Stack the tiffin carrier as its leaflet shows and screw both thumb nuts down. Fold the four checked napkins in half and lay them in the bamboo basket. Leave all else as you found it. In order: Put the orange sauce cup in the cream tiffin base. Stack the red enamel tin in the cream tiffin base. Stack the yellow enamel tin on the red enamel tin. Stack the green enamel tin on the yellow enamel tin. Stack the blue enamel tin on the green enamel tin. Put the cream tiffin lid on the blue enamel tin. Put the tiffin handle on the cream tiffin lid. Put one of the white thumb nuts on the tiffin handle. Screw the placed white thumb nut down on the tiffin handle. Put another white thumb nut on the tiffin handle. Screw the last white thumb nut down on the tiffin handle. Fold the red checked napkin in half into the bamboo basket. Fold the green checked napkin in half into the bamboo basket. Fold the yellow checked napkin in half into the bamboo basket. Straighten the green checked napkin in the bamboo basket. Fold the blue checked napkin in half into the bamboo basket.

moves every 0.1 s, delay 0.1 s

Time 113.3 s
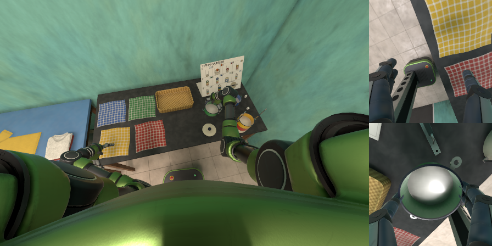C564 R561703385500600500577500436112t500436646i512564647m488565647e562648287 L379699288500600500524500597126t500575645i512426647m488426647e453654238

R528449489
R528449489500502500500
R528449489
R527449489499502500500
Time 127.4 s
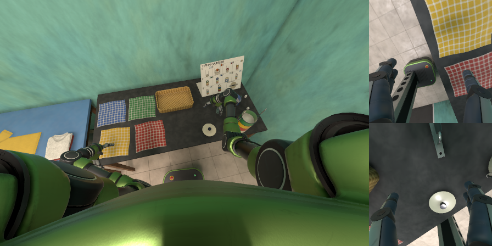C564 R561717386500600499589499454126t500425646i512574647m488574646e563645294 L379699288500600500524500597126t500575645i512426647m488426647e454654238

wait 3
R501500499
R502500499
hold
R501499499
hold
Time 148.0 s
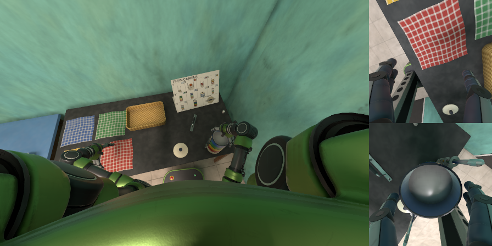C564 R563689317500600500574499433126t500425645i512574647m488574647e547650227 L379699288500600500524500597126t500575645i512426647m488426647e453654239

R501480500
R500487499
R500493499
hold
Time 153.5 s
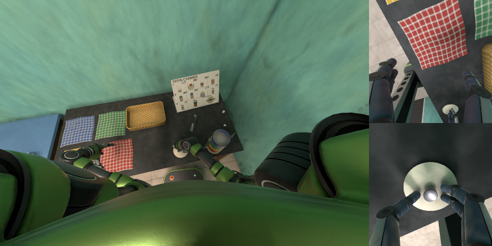C564 R495742309500600500597500475036t500473645i512526646m488525647e565654244 L379699288500600500524500597126t500575645i512426647m488426647e454654238

Rt500505500i500496500m500494500
Rt500505500i500496500m500494500
Rt500505500i500496500m500494499
Rt500499500i500496500m500494500
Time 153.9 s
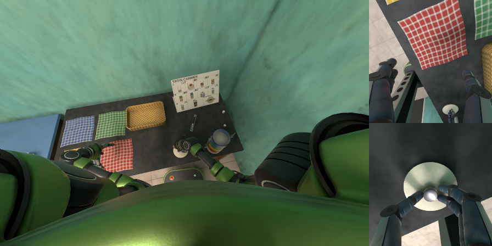C564 R495742309500600500597500475025t500478645i512522646m488519647e565654244 L379699288500600500524500597126t500575645i512426647m488426647e454654238

Rt500499500i500496500m500499500
Ri500496501
Ri500496500
Ri500495500
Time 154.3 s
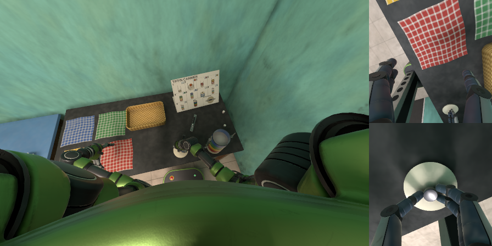C564 R495742309500600500597500475023t500478646i512518647m488518647e565654244 L379699288500600500524500597126t500575645i512426647m488426647e453654239

Ri500494500
Rt500504499i500497499m500496499
Rt500510497i500494497m500491497
R500500499t500516494i500490495m500488495
Rt500513495i500491496m500491496
Rt500512496m500491497
hold
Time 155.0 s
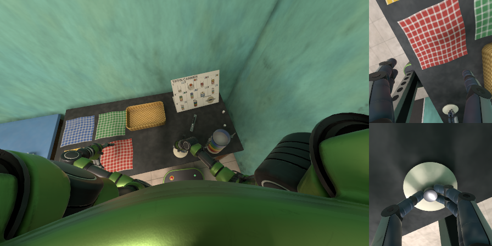C564 R495742309500600500597500475019t500480645i512515646m488516646e565654244 L379699288500600500524500597126t500575645i512426647m488426647e454654238

hold
R501496499
R501491499
R501485499
R500480500
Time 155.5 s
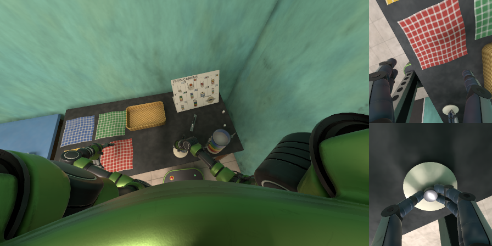C564 R495740309500600500597500475019t500480645i512515646m488516646e565654243 L379699288500600500524500597126t500575645i512426647m488426647e454654238

R500473500
R501468499t500513496i500489496m500489496
R502462499t500514495i500488496m500487496
R504457499t500516494i500487495m500486495
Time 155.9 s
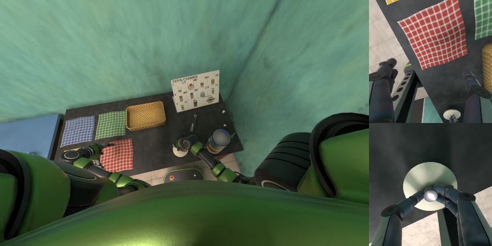C564 R495730309500600500597500475019t500480645i512515646m488516646e567653241 L379699288500600500524500597126t500575645i512426647m488426647e454654238

R507452500500502500500
R512449500500503500500
R516448501500505500500
R519447502500505500500
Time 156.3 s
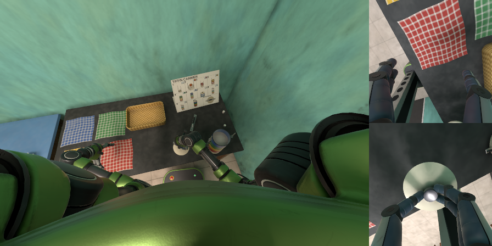C564 R498714309500600500596500472018t500480645i512515646m488516647e570652237 L379699288500600500524500597126t500575645i512426647m488426647e454654238

R520447501499506500500
R520447502500506499500
R521448501500506499500
R521448501500506499500
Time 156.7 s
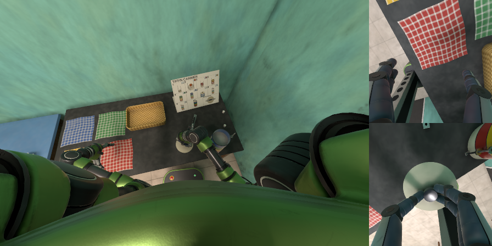C564 R505697310500600500594500466018t500480645i512515646m488516647e570651234 L379699288500600500524500597126t500575645i512426647m488426647e453654239

R521448501500506500500
R521448502500506500500
R521449502500506500500
R523451502500506499500
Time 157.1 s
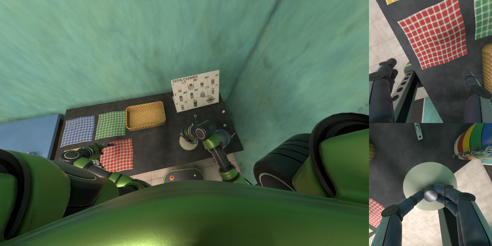C564 R511680311499600500591501459018t500480645i512515646m488516647e569651232 L379699288500600500524500597126t500575645i512426647m488426647e453654239

R529458502499506499500
R535468503499506499500
R543480504499507500500
R549489505500508500500
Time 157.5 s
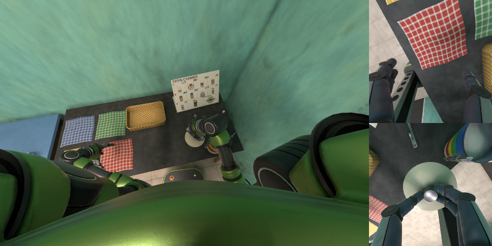C564 R522669312500600500588500453018t500480645i512515646m488516647e565652232 L379699288500600500524500597126t500575645i512426647m488426647e454654238

R553495505500508499500
R555497505500508499500
R556498505500508499500
R557499506500508499500
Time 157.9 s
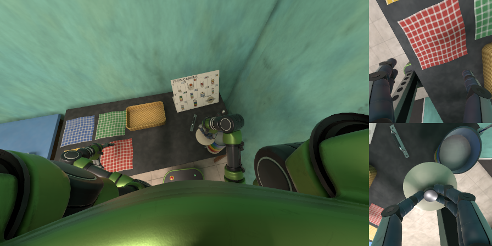C564 R539667314499600500583500445018t500480645i512515646m488516647e558651228 L379699289500600500524500597126t500575645i512426647m488426647e453654239

R556500506500508499500
R555501506500508499500
R547506505500507499500
R538513503500506499500
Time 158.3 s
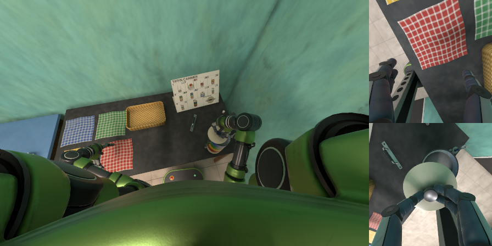C564 R557668316499600500578500438018t500480645i512515646m488516647e551652232 L379699288500600500524500597126t500575645i512426647m488426647e453654238

R525520502
R515525501
R507526500
R503525499
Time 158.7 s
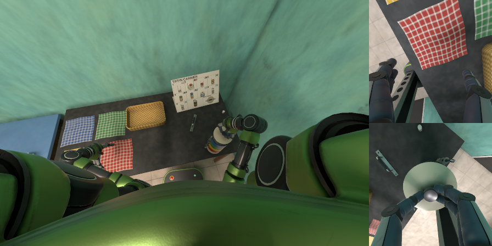C564 R563675317500600499576500435018t500480645i512515646m488516647e548652231 L379699288500600500524500597126t500575645i512426647m488426647e453654238

R501520499
R500516499
hold
R500505499
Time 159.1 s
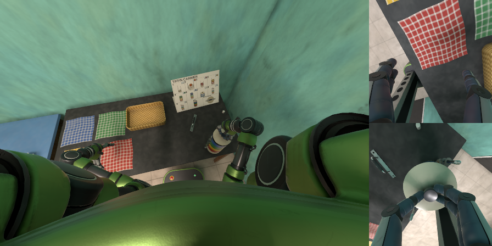C564 R563681317500600500576500435018t500480645i512515646m488516647e547651229 L379699288500600500524500597126t500575645i512426647m488426647e453654239

hold
hold
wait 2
R500499500498501499500
R500500501496501497500
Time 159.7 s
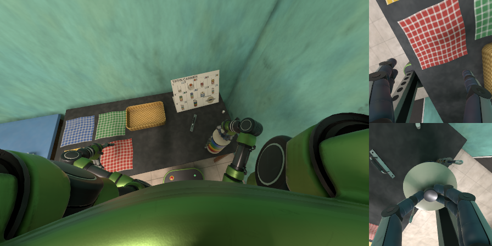C564 R563682317500600500576499435018t500480645i512515646m488516647e548651229 L379699288500600500524500597126t500575645i512426647m488426647e453654239

R500501501
R500502500
R500503500
R500503499
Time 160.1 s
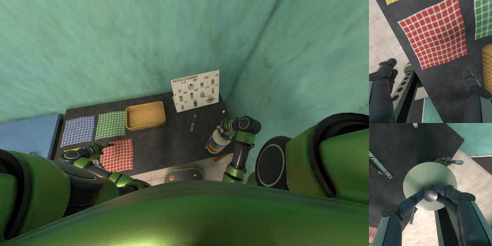C564 R563682317503600496576495435018t500480645i512515646m488516647e549651230 L379699288500600500524500597126t500575645i512426647m488426647e453654238

R501503499
R501503499
R501504499
R500504499
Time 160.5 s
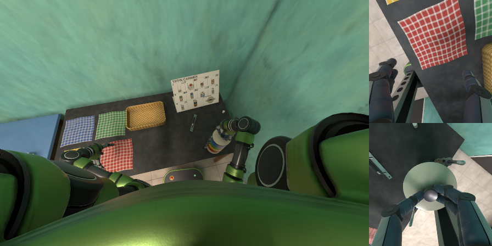C564 R563683318503600496576495435018t500480645i512515646m488516647e549651230 L379699288500600500524500597126t500575645i512426647m488426647e453654239

R500503499
R500503499
R500503499
R501503499
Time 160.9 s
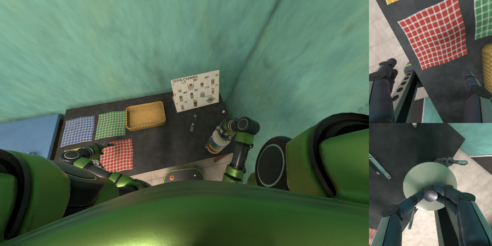C564 R563685317503600496576495435018t500480645i512515646m488516647e549651229 L379699288500600500524500597126t500575645i512426647m488426647e453654238

R501503499
R501504499t500514495i500486494m500485494
R501500499
hold
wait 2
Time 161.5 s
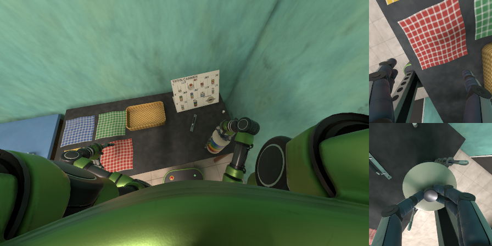C564 R563685318503600496576495435018t500480644i512515646m488516646e549651229 L379699289500600500524500597126t500575645i512426647m488426647e453654239

hold
R500500499
Rt500512496i500489496m500488496
Rt500505499i500496499m500496499
Rt500499500i500501500m500501500
Rt500498500i500502500m500502500
Rt500497500i500503500m500503500
Rt500496500i500504500m500504500
Rt500489501i500514500m500512500
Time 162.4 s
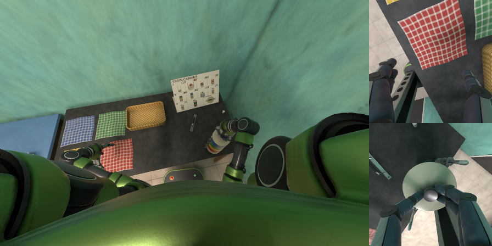C564 R563685317503600496576495435024t500477645i512518647m488519647e549651229 L379699288500600500524500597126t500575645i512426647m488426647e453654239

Rt500487501i500512500
Rt500487501i500508500
Rt500490500m500503500
hold
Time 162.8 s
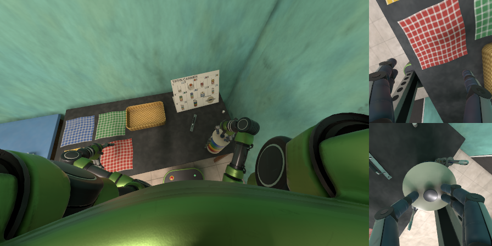C564 R563685317503600496576495435048t500464646i512529647m488530647e549651229 L379699288500600500524500597126t500575645i512426647m488426647e453654239

Rt500503500
Rt500507500
Rt500507500
Rt500505500
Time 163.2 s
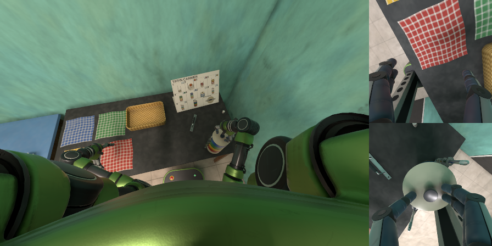C564 R563685317503600496576495435047t500465646i512529647m488530647e549651229 L379699288500600500524500597126t500575645i512426647m488426647e453654239

Rt500504500
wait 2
R501496499
R501490499
R501483500
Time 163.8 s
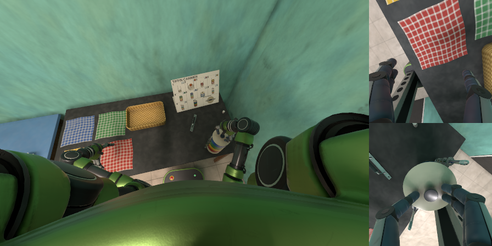C564 R563684317503600496576495435043t500470646i512529647m488530647e549651230 L379699288500600500524500597126t500575645i512426647m488426647e453654239

R500477501500499500500t500499500
R498476507499498500500
R496477515499497499500
R492484529499495499500
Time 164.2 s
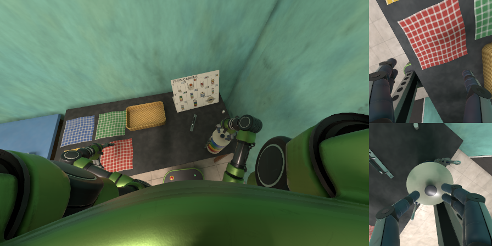C564 R563677319503600496576495436044t500469646i512529647m488530647e551652235 L379699289500600500524500597126t500575645i512426647m488426647e453654239

R489490542499493498500
R486495551499491498500
R484497555499490497500
R481502553499490497500
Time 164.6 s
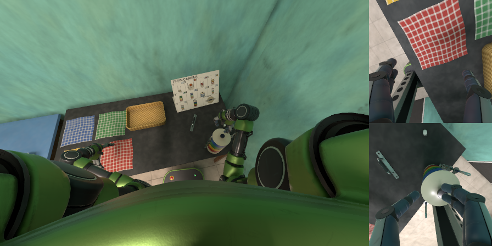C564 R559674332506600495581492442044t500469646i512529647m488530647e556654251 L379699288500600500524500597126t500575645i512426647m488426647e453654239

R477508548499490497500
R472519540499491497500
R468527533499492497500
R465534529500492497500
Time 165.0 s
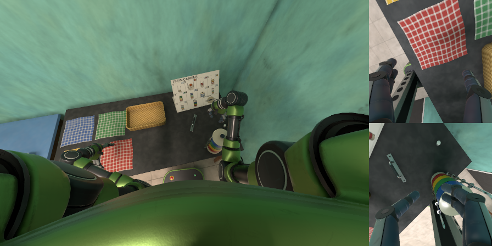C564 R552678348511599494587488452044t500469646i512529647m488530647e557654264 L379699288500600500524500597126t500575645i512426647m488426647e453654238

R464538527500492497500
R463540526500492497500
R463540525499492497500
R463540525499492497500
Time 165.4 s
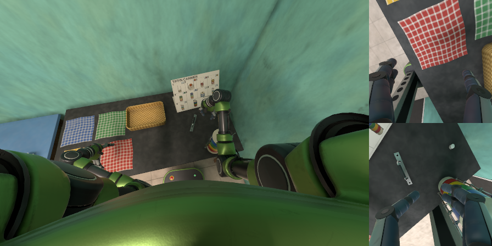C564 R540690357515599493590483460044t500469646i512529647m488530647e555653271 L379699288500600500524500597126t500575645i512426647m488426647e454654238

R463540525499492497500
R463540525500492497500
R464540524500493497500
R467540522500493497500
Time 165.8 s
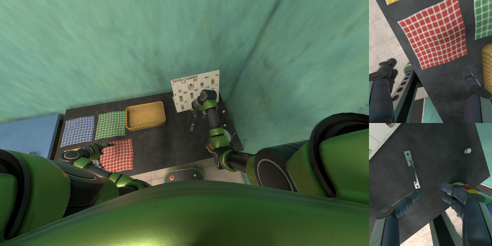C564 R528704366520598493592479468044t500469646i512530647m488530647e550650281 L379699288500600500524500597126t500575645i512426647m488426647e454654238

R473540519499493497500
R483540513
R493539507
R501535501
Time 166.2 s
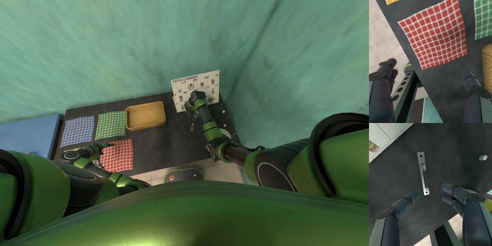C564 R519717372524597493594475475044t500469646i512530647m488530647e546646289 L379699288500600500524500597126t500575645i512426647m488426647e454654238

R505531498
R506524498
R506518498
R504511499
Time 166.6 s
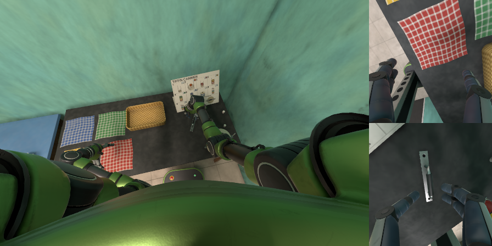C564 R520727372524597493594475475044t500469646i512530647m488530647e546646291 L379699288500600500524500597126t500575645i512426647m488426647e454654238

hold
hold
hold
hold
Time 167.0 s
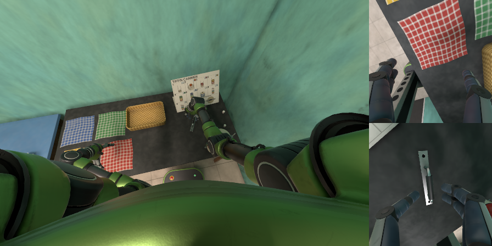C564 R521729372524597493594476475044t500469646i512530647m488530647e546646291 L379699288500600500524500597126t500575645i512426647m488426647e454654238

R501501498t500501500i500499500m500499500
R502504499t500506499i500496499m500495499
R503508499t500504500i500496500m500496500
R504511499t500505499i500496499m500496499
R504513498t500511497i500491498m500491498
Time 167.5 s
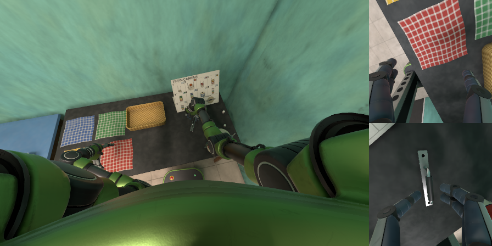C564 R522731372524597493594475475036t500474645i512526646m488526646e546645292 L379699288500600500524500597126t500575645i512426647m488426647e454654238

R504514498t500502500i500499500m500498500
R503512498t500497501m500501501
R503509499
R502505499t500497501
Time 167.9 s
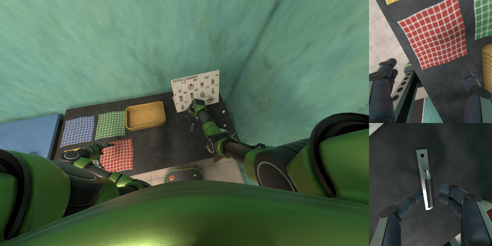C564 R523736371524597493594475475032t500475645i512524646m488524647e546645293 L379699288500600500524500597126t500575645i512426647m488426647e454654238

hold
hold
hold
Rt500504500i500497501m500495500
Rt500505500i500496501
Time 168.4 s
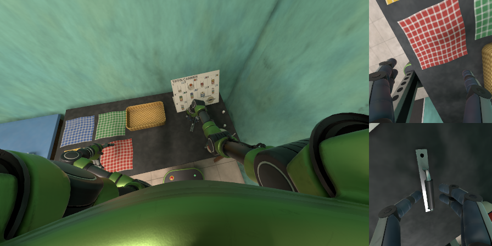C564 R523736371524597493594476475033t500475646i512524646m488524647e546645293 L379699288500600500524500597126t500575645i512426647m488426647e454654238

Rt500505500i500495500m500495500
Rt500505500i500494500m500495500
Rt500505500i500494500m500495500
Rt500505500i500494500m500495500
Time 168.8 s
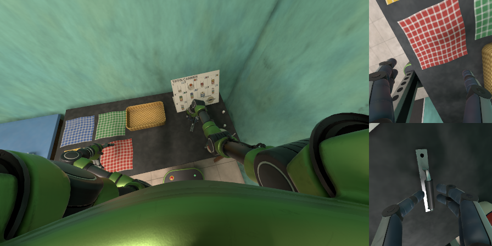C564 R523736371524597493594476475020t500481646i512518647m488517647e546645293 L379699288500600500524500597126t500575645i512426647m488426647e454654238

Rt500505500i500494500m500495500
Rt500505500i500494500m500495500
Rt500501500i500497500m500494500
Rt500507497i500494498m500494498
Rt500514493i500489495m500490495
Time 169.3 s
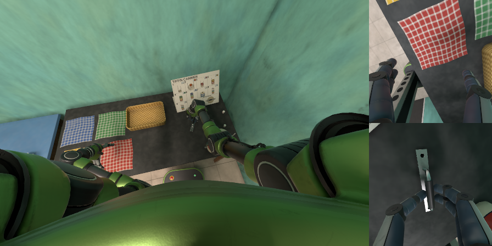C564 R523736371524597493594476475013t500484646i512514648m488514648e546645293 L379699288500600500524500597126t500575645i512426647m488426647e454654238

Rt500520490i500485493m500486493
hold
Ri500484493m500485493
Rt500518492
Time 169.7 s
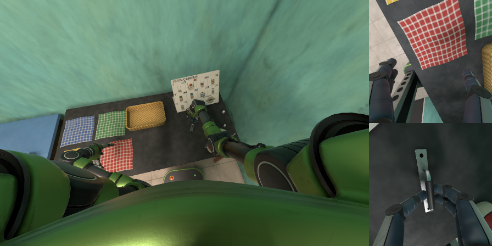C564 R523736371524597493594475475010t500486645i512513647m488513647e546645293 L379699288500600500524500597126t500575645i512426647m488426647e454654238

hold
hold
R500497499
R500493499
R501489499
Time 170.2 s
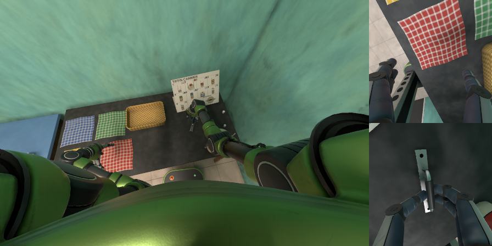C564 R523736371524597493594476475010t500486645i512513647m488513646e546645293 L379699288500600500524500597126t500575645i512426647m488426647e454654238

R501484499
R501480498
R501475499
R501471499
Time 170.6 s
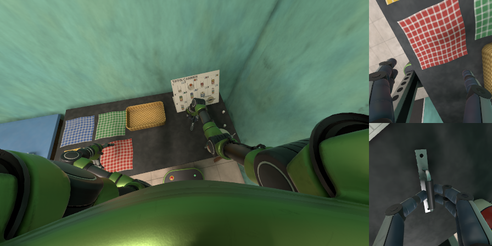C564 R523730371523597494594476475010t500486645i512513647m488513646e547646290 L379699288500600500524500597126t500575645i512426647m488426647e454654238

R502467498
R505464496500503500500
R509461494500506500500
R514459492500510500500
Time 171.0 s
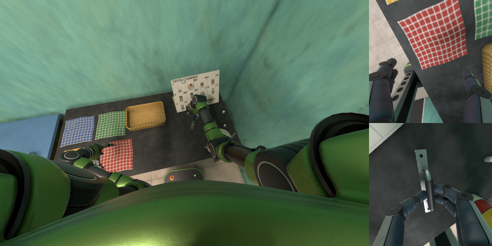C564 R524719371523597493593476473010t500486645i512513647m488513646e548648286 L379699288500600500524500597126t500575645i512426647m488426647e454654238

R519458489500513500500
R522457487500515500500
R523458486499515500500
R524457486499516500500
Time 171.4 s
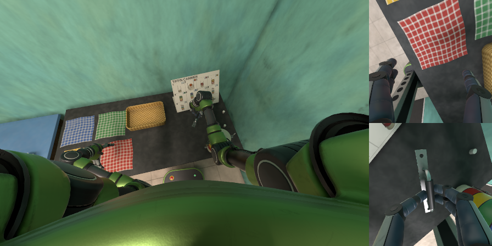C564 R530705367521597490588476459010t500486645i512513647m488513646e551650281 L379699288500600500524500597126t500575645i512426647m488426647e454654238

R524457486499516499500
R524457486500516499500
R524458485500516499500
R524457485500516500500
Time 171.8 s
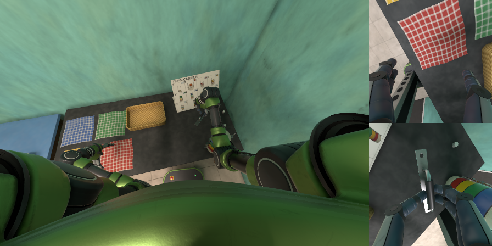C564 R538691363520597486579476444010t500486645i512513647m488513646e553651277 L379699288500600500524500597126t500575645i512426647m488426647e454654238

R524457485499516500500
R524457486499516500500
R524458486499516500500
R523461484500517499500
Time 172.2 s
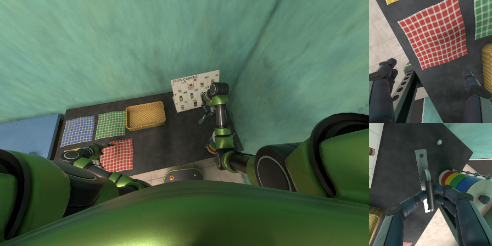C564 R545678358516597483568476430010t500486645i512513647m488513646e555652276 L379699288500600500524500597126t500575645i512426647m488426647e454654238

R523464481500517499500
R521470476500518499500t500517493
R521476472499520500500
R519482468499521500500
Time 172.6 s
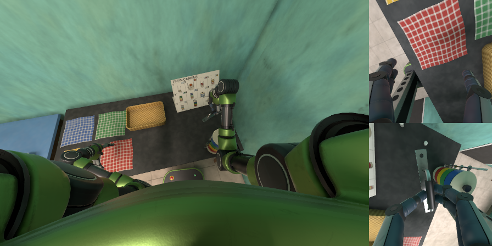C564 R552667351513597480552476418010t500486645i512513647m488513646e556652273 L379699288500600500524500597126t500575645i512426647m488426647e454654238

R519485466499521500500
R518487465500521500500
R517488465500520500500
R515490463500518500500
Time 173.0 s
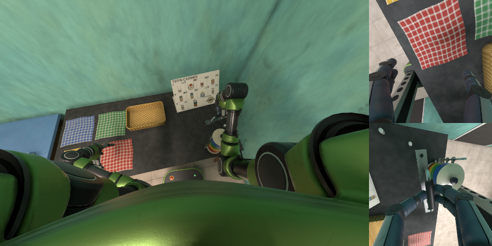C564 R558663341507597477531476408010t500486645i512513647m488513646e557654266 L379699288500600500524500597126t500575645i512426647m488426647e453654238

R513492463499515499500
R510495463499511499500
R508497464499508499500
R506499466500505500500
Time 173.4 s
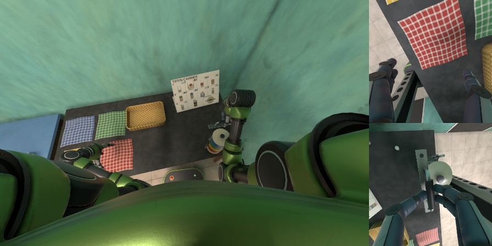C564 R562661329504597476517476404010t500486645i512513647m488513646e557654257 L379699288500600500524500597126t500575645i512426647m488426647e453654238

R505501470500504500500
R504502474
R503502479
R502502483
